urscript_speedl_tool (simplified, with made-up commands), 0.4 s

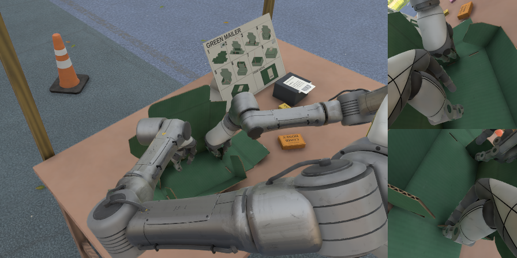R 94 902 866, 13 95 30, -92 23 -32, 0, tips 17 40 134, 18 53 135, 7 49 68, -11 47 60. L -28 850 766, -1 100 -1, -67 -2 -74, 15, tips 15 -27 134, 17 -70 135, 7 -47 80, -11 -43 72. Base. Camera 938, 0 67 74, 100 0 0

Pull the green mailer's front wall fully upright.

right: speedl(in_tool([0.000, 0.000, 0.000, 0.00, 0.00, 0.00]), a=5)
right: rq_move(255)
right: set_thumb([0.000, 0.000, 0.000])
right: set_index([0.000, 0.000, 0.000])
right: set_middle([0.000, 0.000, 0.000])
right: set_ring([0.000, 0.000, 0.000])
left: speedl(in_tool([0.004, 0.001, -0.020, 0.00, 0.00, 0.00]), a=5)
left: rq_move(222)
left: set_thumb([0.001, -0.005, 0.000])
left: set_index([-0.002, -0.001, 0.000])
left: set_middle([-0.002, -0.001, -0.001])
left: set_ring([0.000, 0.000, -0.004])
set_base([0.000, 0.000, 0.000])
